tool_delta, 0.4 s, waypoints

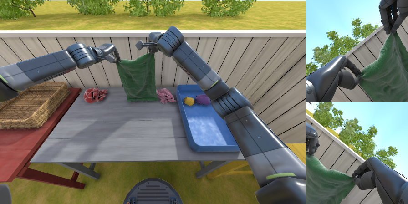R -7 198 579, -16 80 58, -20 -60 77, 0, tips 15 40 124, 22 53 126, 3 51 125, -13 47 121, -28 49 109. L -201 247 581, 16 80 58, -21 60 -77, 2, tips 12 -35 124, 22 -52 126, 9 -52 127, -13 -47 121, -28 -49 109. Base. Head 0 43. Camera 1386, 0 71 70, 100 0 0

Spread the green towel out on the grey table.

R511457490505500500500t505532482i497479489m502490494r500500500l500501500 L510542490495500500498t508464482i497523489m497514493l500500500 B500500500
